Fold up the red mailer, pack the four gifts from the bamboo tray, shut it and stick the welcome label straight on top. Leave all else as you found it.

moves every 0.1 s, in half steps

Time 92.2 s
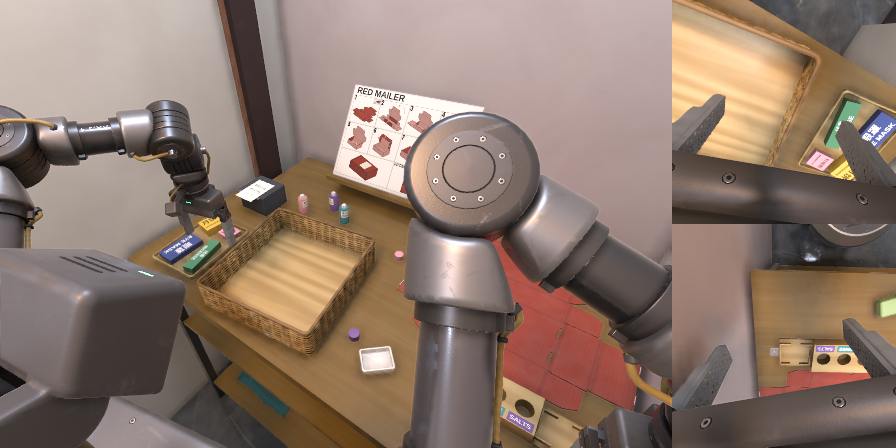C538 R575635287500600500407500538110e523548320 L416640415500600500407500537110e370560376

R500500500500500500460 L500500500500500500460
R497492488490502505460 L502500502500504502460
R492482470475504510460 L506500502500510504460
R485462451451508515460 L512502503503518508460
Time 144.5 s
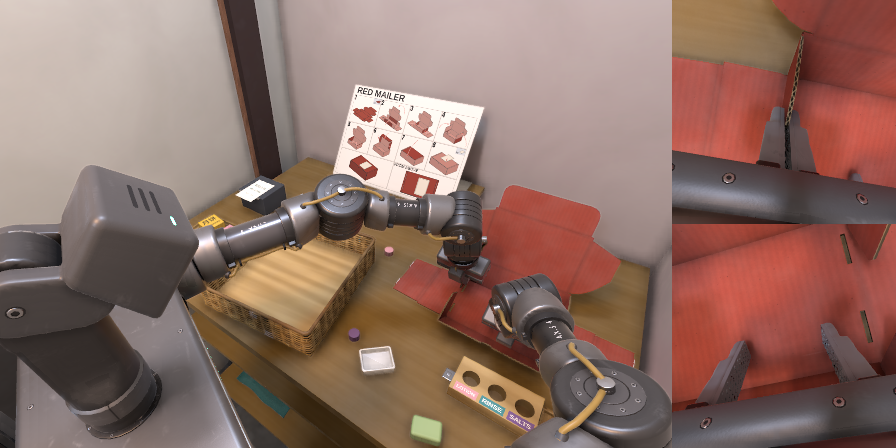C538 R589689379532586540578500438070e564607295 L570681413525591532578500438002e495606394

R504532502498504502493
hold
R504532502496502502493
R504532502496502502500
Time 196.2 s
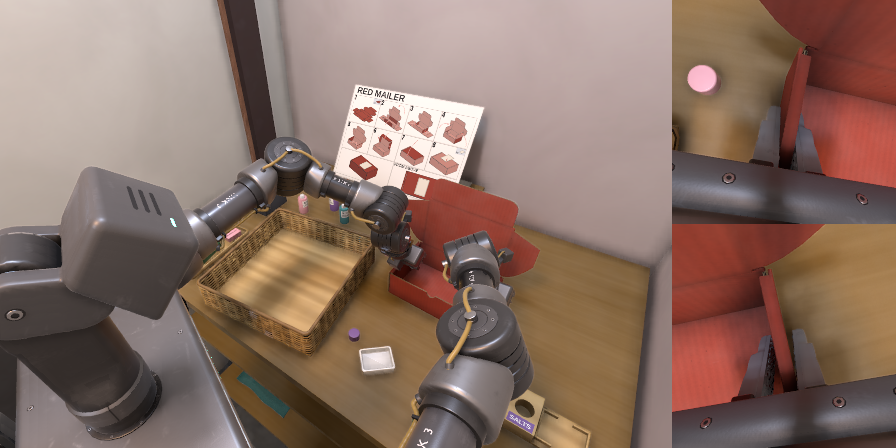C538 R584687398543585530575485435018e541611321 L540686434534585541578499437009e466601428

hold
hold
R508532503506496496490
hold
hold
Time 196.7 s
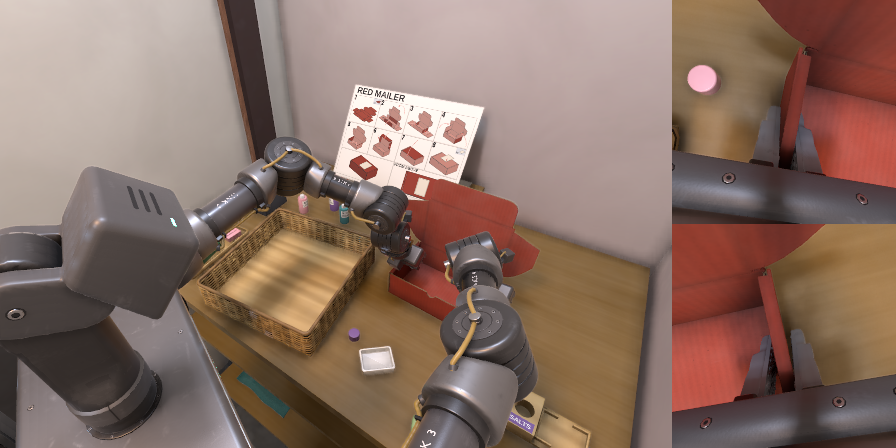C538 R584687398540586532576489436015e542611320 L540686434534585541578499437009e466601427

hold
R512532503501498488504
hold
hold
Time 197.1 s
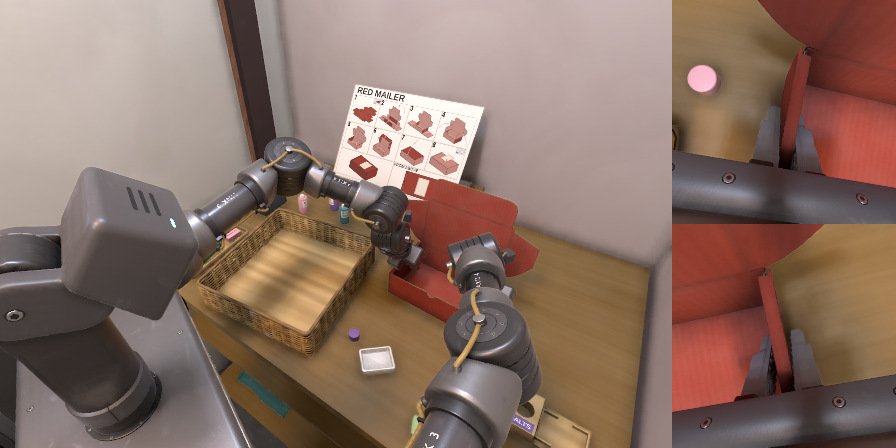C538 R584687398540586532576489436018e543611319 L540686434534585541578499437009e466601427

R508520505506498496511 L502524504502502500500
R503506508512498503500 L504518504
R501494510519498507500 L504514504
R499480508519498509500 L504508504
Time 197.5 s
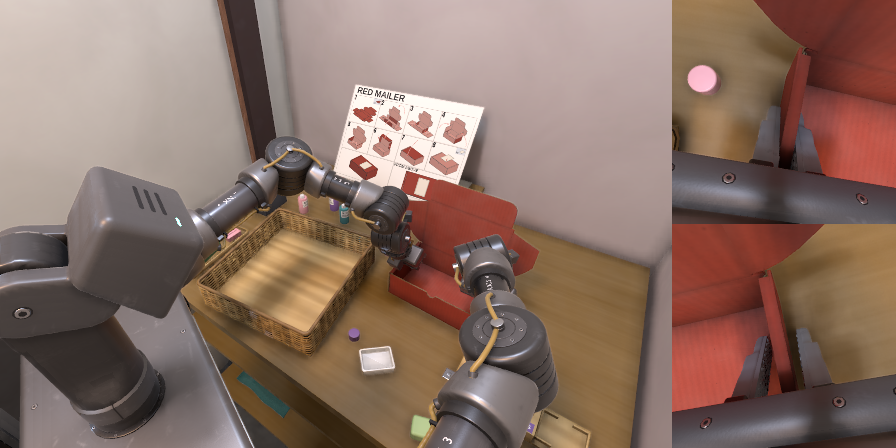C538 R584686399536586536576494436026e546610316 L540686434534585541578500437009e466601427

R489454493 L504506504
R474430476506500502500 L504504504
R467418464
R471422460
